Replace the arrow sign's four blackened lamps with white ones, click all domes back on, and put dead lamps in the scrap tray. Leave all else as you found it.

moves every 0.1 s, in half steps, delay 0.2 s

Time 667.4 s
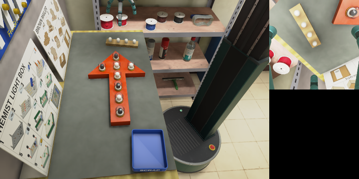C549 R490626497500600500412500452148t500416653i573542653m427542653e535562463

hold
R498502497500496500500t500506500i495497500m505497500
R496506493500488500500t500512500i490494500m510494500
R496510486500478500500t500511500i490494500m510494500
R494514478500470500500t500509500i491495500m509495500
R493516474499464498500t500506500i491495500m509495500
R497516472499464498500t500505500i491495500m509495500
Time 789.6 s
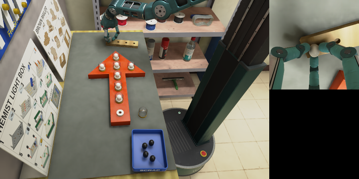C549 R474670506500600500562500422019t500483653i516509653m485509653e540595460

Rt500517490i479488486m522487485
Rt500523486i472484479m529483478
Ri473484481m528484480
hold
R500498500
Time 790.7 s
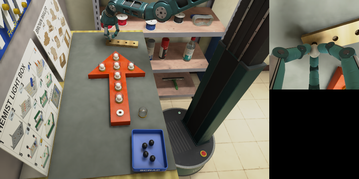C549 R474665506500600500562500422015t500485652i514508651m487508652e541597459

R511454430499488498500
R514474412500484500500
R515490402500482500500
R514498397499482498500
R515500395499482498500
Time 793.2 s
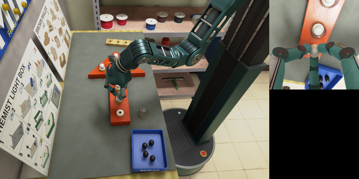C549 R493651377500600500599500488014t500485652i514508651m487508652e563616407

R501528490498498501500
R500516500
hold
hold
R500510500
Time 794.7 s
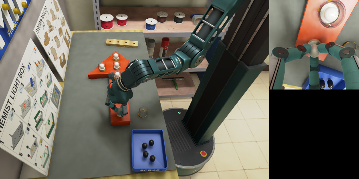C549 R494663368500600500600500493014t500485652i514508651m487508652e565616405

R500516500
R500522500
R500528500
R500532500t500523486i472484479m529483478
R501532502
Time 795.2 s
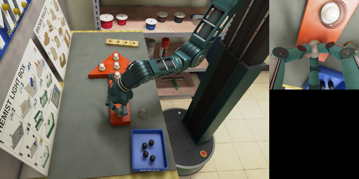C549 R494664368499600499600501493014t500485651i514508651m487507651e565616405

hold
R500530500
hold
R501528502t500517491i478487487m523487485
R500514500t500506497i492495496m508495496
R500502500t500499500i500500501m500500501
R500500500i501501500m499500500
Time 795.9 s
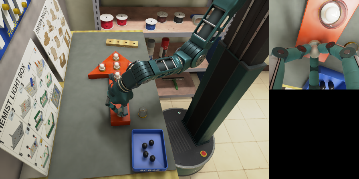C549 R494665368499600499600501493015t500485651i514508650m487507651e565616405

Rt500499500i501501500m499501500
Rt500498500i501501499m499501499
R501500502t500494500i504502500m494503500
Rt500486501i511506501m487507500
hold
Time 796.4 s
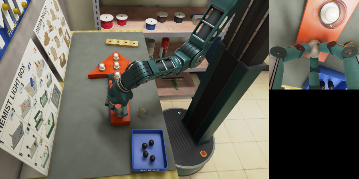C549 R494665368500600500600500493022t500481651i518510651m484509652e565616405

hold
Rm497502500
R500494500
R500484500
R503472501
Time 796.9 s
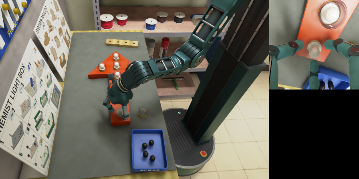C549 R494665368500600500600500493047t500468652i527516652m472516652e565616405

R508460502
R524460504
R546470510
R568482515
R586494518500502500500
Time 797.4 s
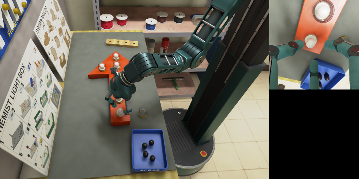C549 R499655370500600500600500493047t500468652i528516652m472516652e568618406

R584508519
R568522515
R546528510
R522526505
R506520501
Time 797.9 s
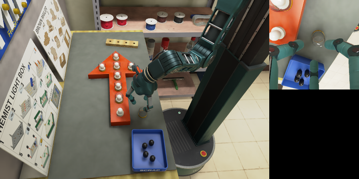C549 R518657373499600500600501492047t500468652i528516652m472516652e580623413

hold
R500502500500502500500
hold
hold
R500512500
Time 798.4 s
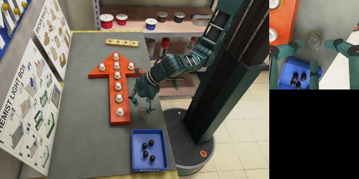C549 R520661374500600500600500491047t500468652i528516652m472516652e583624415

R500526500
R500542500
R500552500t500503500i498499500m501499500
R500546500t500505500i496498500m503498500
R500532500t500505500
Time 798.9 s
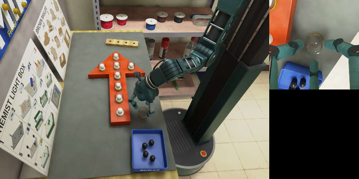C549 R519667374500600500600500491047t500468652i528516652m472516652e584624416

R500516500500500500500t500505500i496498500m503498500
Rt500505500i496498500m503498500
Rt500505500i496498500m503498500
R500500500t500499500i501500500m503498500
Rt500506498i492496497m507496498
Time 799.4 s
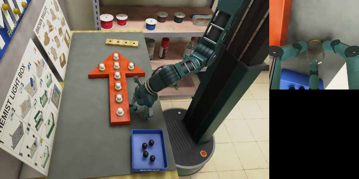C549 R520673374500600500600500491036t500475653i523513653m477513652e585624417

Rt500513494i484491492m515492493
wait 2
R500488500
R498472501
R497450499
R494432499
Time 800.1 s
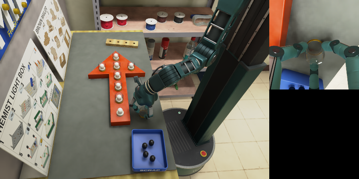C549 R520673374500600500600500491032t500477652i522513652m478513652e585624417

R481424495
R461428491t500512495i484491493m514492493
R438448487502498499500i486491493m513492494
R420472484
R417492483500498500500
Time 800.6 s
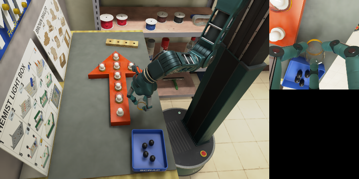C549 R513654372500600500600500491032t500477652i522512652m478513652e575621410

R425504485i485491493m514492493
R449512489t500514494i482489492m517490492
R472514493t500516493i480488490m519489491
R492510498t500514494i483489492m517491492
R497502499t500511495i486491493m513492494
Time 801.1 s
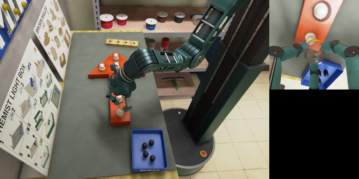C549 R495653369501600500600499492032t500477652i522512652m478513652e564615404

hold
hold
R498510501
R498522501500498500500
R498532501
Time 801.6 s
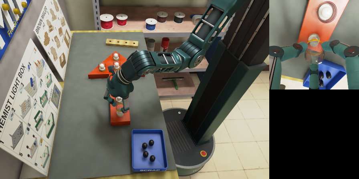C549 R494654369500600500600500492032t500477652i522512652m478513652e563615404

R500536500
R500528500
R500518500
R500514500
R500512500
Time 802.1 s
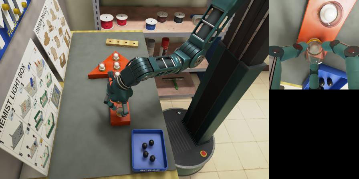C549 R494662369500600500600500493032t500477652i522512652m478513652e564616405

R500506500
hold
hold
R500506500t500516493i480488490m519489490
R500514500t500518492i479487488m521488489
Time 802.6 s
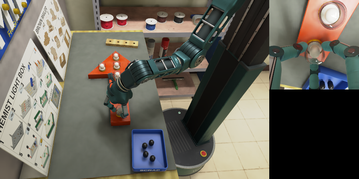C549 R494664369500600500600500493032t500477652i522512652m478513652e565616405

R500516500i479487488
R500520500t500519491i477486487m522487488
R500528500t500521490i474484485m525485486
R500532500t500523488i472483482m528484483
Rt500524487i470483481m529483482
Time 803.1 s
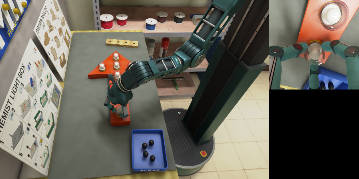C549 R494666369499600500600501493031t500478652i521512651m478513651e565616405

R500530500
hold
hold
R500514500t500512495i484491493m516491493
R500502500t500501500i499500500m501500500
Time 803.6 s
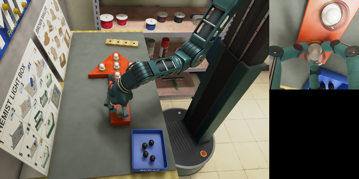C549 R494666369499600499600501493031t500478651i521512651m479512650e565616405

R500500500t500499500i501500500m499500500
Rt500499500i501500500m499500500
Rt500498500i501500500m499500500
Rt500498500i501501500m499501500
Rt500497500i502501500m498501500
